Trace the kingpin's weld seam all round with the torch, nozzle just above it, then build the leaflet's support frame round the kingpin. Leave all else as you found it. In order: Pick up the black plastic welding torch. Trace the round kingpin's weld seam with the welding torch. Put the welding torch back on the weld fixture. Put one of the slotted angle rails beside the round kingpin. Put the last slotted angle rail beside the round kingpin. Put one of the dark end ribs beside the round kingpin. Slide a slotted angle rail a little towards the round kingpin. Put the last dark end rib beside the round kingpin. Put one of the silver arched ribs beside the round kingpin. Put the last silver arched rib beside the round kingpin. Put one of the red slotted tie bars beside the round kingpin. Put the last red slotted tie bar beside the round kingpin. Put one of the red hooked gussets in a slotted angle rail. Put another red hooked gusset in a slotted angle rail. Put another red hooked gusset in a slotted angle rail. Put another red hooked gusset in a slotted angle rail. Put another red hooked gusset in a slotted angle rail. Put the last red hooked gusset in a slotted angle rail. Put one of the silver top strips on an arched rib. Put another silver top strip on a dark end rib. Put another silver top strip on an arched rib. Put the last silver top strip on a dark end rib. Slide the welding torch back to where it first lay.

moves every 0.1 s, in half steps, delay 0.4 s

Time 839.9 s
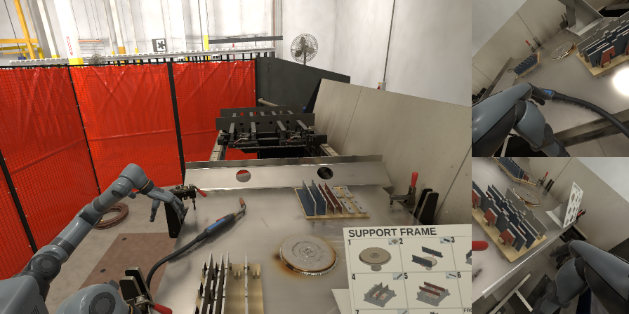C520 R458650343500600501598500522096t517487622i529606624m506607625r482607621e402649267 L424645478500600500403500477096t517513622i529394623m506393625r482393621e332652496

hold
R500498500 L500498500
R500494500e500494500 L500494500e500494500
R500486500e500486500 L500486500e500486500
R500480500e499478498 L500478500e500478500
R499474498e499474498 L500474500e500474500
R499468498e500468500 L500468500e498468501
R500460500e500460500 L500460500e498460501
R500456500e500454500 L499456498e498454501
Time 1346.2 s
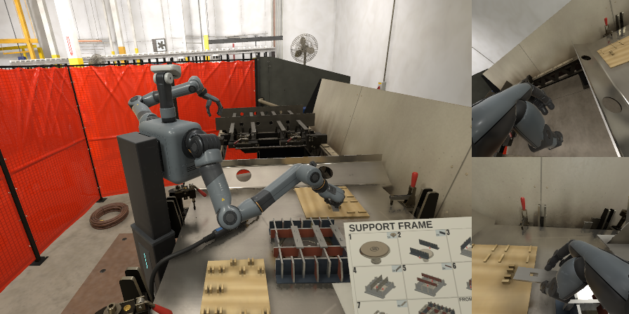C520 R597648492512587548593506465009t518529623i525564625m506545564r486543556e488641464 L464574656500600500408500461045t517484623i526422625m506423625r485422621e355552635

R438500411500494503500
R435502414500494503500
R427502426
R417502442501496502500
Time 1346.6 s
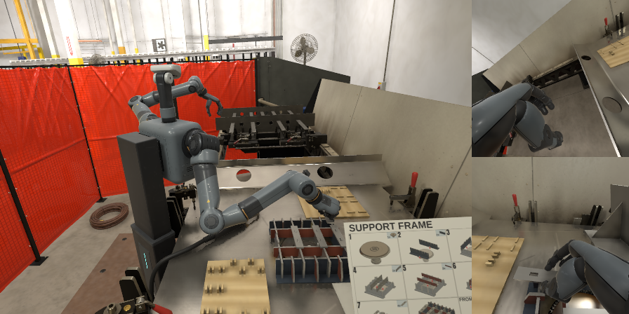C520 R585648473510587549594507468009t518529624i525564625m506545564r486543556e474638455 L464574656500600500408500461045t517484623i526422625m506423625r485422621e355552635

R412500464
R411502484501498502500
R408502496501498502500
R409504504501496502500
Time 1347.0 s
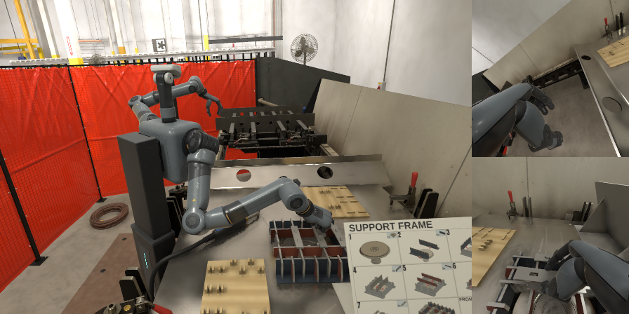C520 R570648455508587549595508471009t518529624i525564625m506545564r486543556e460635450 L464574656500600500408500461045t517484623i526422625m506423625r485422621e355552635

R413502505
R419504506
R439508505501498502500e436468520
R459516504e450460500
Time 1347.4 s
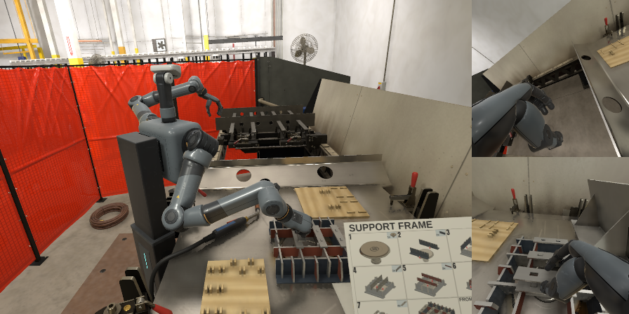C520 R551648452506587549596508473009t518529624i525564625m506545564r486543556e442632453 L464574656500600500408500461045t517484623i526422625m506423625r485422621e355552635

R477516501e469470495
R492510499e487488498
hold
hold
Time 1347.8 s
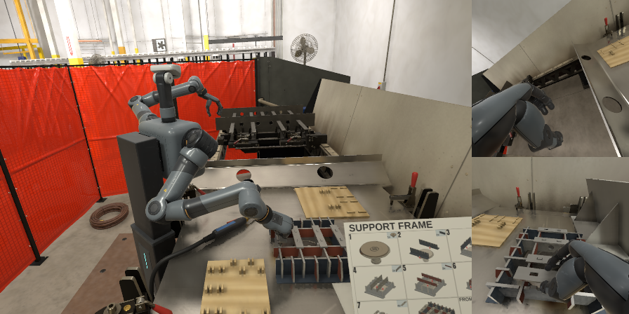C520 R535650453505587549596509475009t518529624i525564625m506545564r486543556e426627460 L464574656500600500408500461045t517484623i526422625m506423625r485422621e355552635

hold
R501502502496500501500e498494494
R501506502491500502500e494488490
R501508502491500502500e493486488
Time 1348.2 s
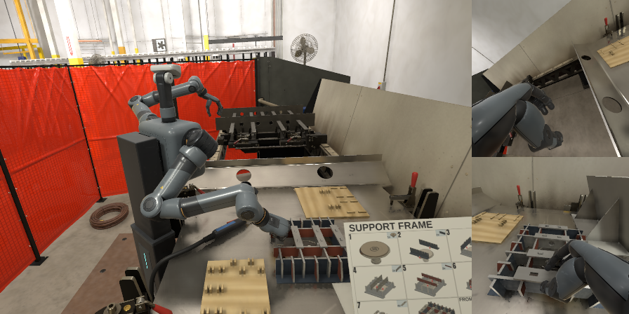C520 R533652453505587549596509475009t518529624i525564625m506545564r486543556e422623459 L464574656500600500408500461045t517484623i526422625m506423625r485422621e355552634

R500508500493502501500e494486490
R500506500e494486490
R500506500e495486488
R497504500
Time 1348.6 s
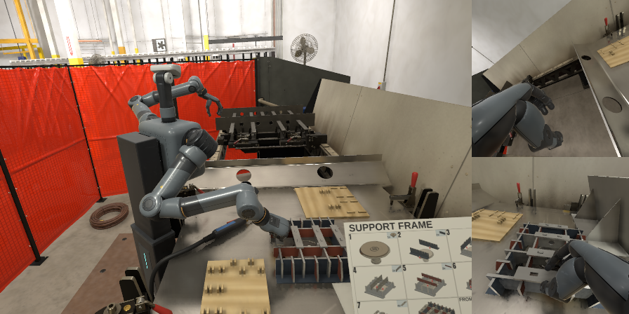C520 R534653453504589546596509475009t518529624i525564625m506545564r486543556e422622458 L464574656500600500408500461045t517484623i526422625m506423625r485422621e355552634

R497502500
R497502500e496490495
R497502500e495484491
R494502500
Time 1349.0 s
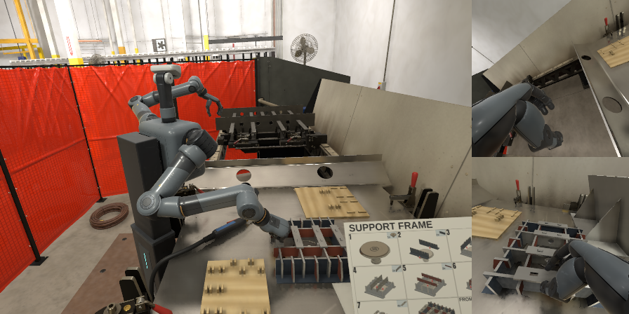C520 R534655453504590544596509474009t519529624i525564625m506545564r486543556e420619455 L464574656500600500408500461045t517484623i526422625m506423625r485422621e355552635

hold
Re500506506
R503500500e506514508
Re507512505
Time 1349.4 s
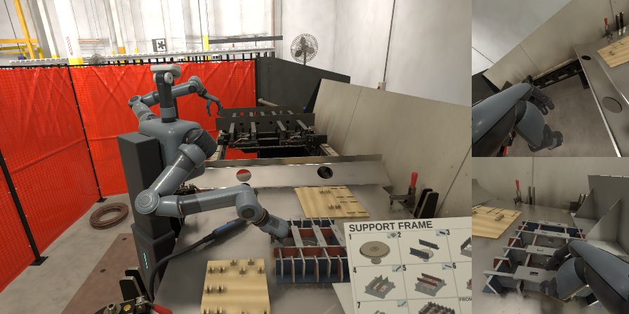C520 R533655453504590544596509474009t519529624i525564625m506545564r486543556e419617454 L464574656500600500408500461045t517484623i526422625m506423625r485422621e355552635

hold
hold
hold
hold
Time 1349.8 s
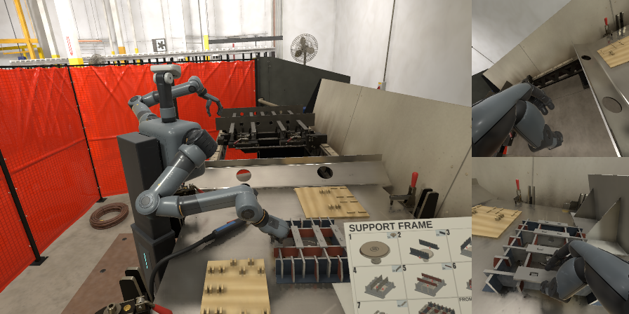C520 R533655453504590544596509474009t518529624i525564625m506545564r486543556e419618455 L464574656500600500408500461045t517484623i526422625m506423625r485422621e355552635

hold
hold
hold
hold
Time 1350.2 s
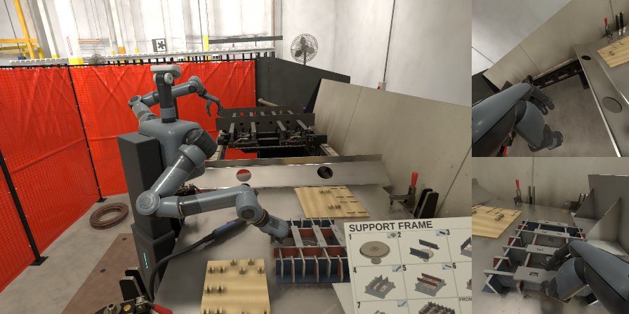C520 R533655453504590544596509474009t518529624i525564625m506545564r486543556e420619456 L464574656500600500408500461045t517484623i526422625m506423625r485422621e355552635

hold
hold
hold
hold
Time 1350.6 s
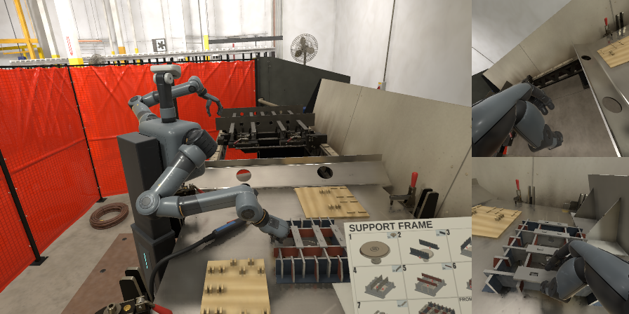C520 R533655453504590544596509474009t518529624i525564625m506545564r486543556e420619456 L464574656500600500408500461045t517484623i526422625m506423625r485422621e355552635

hold
hold
hold
hold
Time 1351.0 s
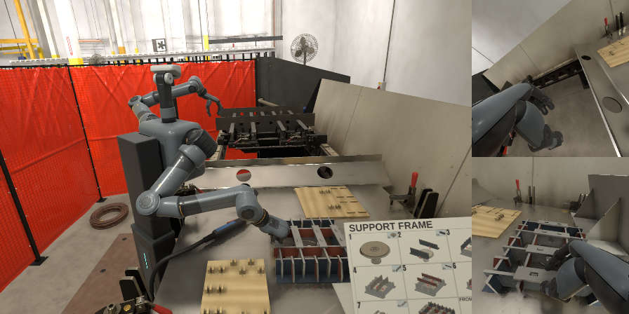C520 R533655453504590544596509474009t518529624i525564625m506545564r486543556e420619456 L464574656500600500408500461045t517484623i526422625m506423625r485422621e355552635

R499502498503496500500
R500504497506494500500
R500506497506494500500
R500506497504494499500
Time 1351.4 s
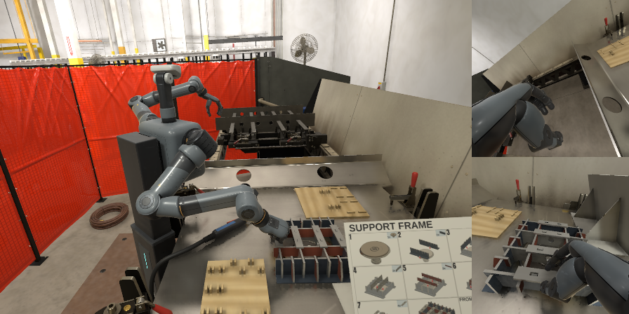C520 R533655453504590544596509474009t518529624i525564625m506545564r486543556e420619456 L464574656500600500408500461045t517484623i526422625m506423625r485422621e355552635

hold
Rt504528490
R500500500
hold
